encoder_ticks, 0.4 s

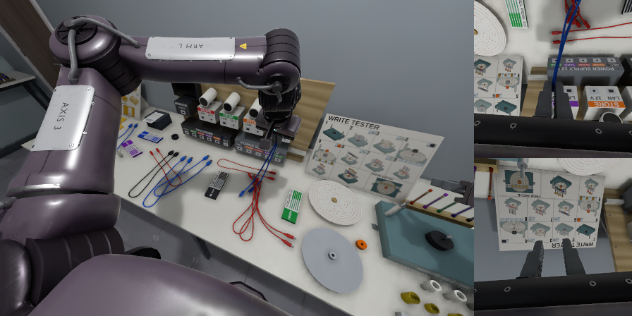R joints 19 103 -16 120 -36 -2 106, 554 -356 316, 76 20 -61, -25 97 0, 26. L joints 121 29 -103 103 -76 2 157, 552 75 316, 44 -6 -90, 12 99 0, 3. Torso joints 741. Base. Head 24 46. Camera 129 31 653, 63 28 -72, 41 -91 0
2260,3216,1864,3411,1642,2028,3259,26,3420,2377,879,3217,1187,2075,3838,3,741,0,0,2048,2320,2572

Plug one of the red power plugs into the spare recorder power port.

2260,3216,1866,3411,1641,2028,3259,26,3539,2358,828,3244,1191,2165,3923,0,741,0,0,2048,2320,2572
